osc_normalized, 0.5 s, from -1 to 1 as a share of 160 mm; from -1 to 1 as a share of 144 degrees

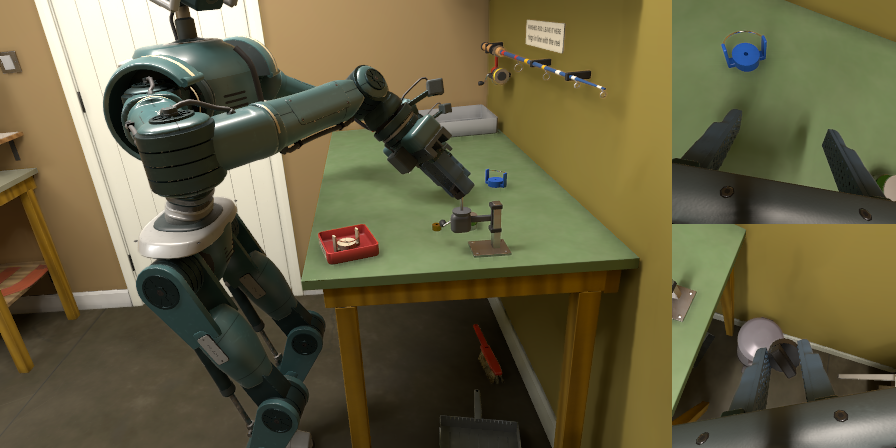R 536 -252 224, 67 -1 -75, 46 -79 42, 28. L 574 243 89, 65 15 -74, 23 -97 0, 80. Base. Camera 483 -991 503, -18 90 -41, 98 15 -10

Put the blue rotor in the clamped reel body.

[0.000, 0.000, 0.000, 0.000, 0.000, 0.000, 0.60, 0.460, 0.481, -0.090, -0.003, 0.000, 0.134, -0.46, 0.000, 0.000, 0.000]
